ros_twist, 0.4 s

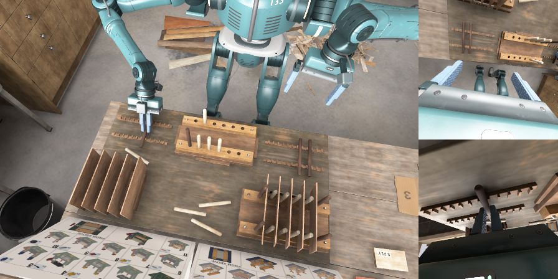R 503 -299 37, 56 4 -83, -6 100 0, 11. L 412 196 287, 17 -13 -98, -4 -99 13, 110. Base. Camera 893 35 874, -43 -11 -90, -24 97 0

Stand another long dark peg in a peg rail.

right_twist: {linear: {x: 0.001, y: 0.001, z: 0.039}, angular: {x: 0.01, y: 0.01, z: -0.01}}
right_gripper: {position: 0.000}
left_twist: {linear: {x: 0.000, y: 0.000, z: 0.000}, angular: {x: 0.00, y: 0.00, z: 0.00}}
left_gripper: {position: 0.110}
cmd_vel: {linear: {x: 0.000, y: 0.000}, angular: {z: 0.000}}
